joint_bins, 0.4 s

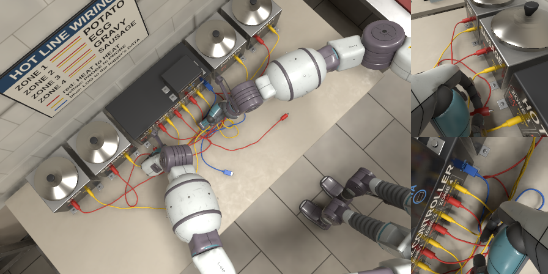R joints 88 8 -83 77 -114 61 -14, 764 290 89, 21 87 -45, 5 -47 -88, 14, tips 24 34 133, 26 83 135, 9 54 93. L joints 105 57 -108 83 -116 61 -47, 820 476 55, 32 -35 -88, -8 -94 34, 1, tips 23 -41 133, 30 -69 135, 9 -56 78. Torso joints 502. Base. Camera 571 450 1260, 13 -12 -98, -73 -68 -2

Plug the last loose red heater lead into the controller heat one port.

128 128 128 128 128 128 128 30 128 128 128 128 128 128 128 128 128 126 123 129 119 130 127 127 0 129 131 129 128 125 130 128 128 128 128 128 128 128
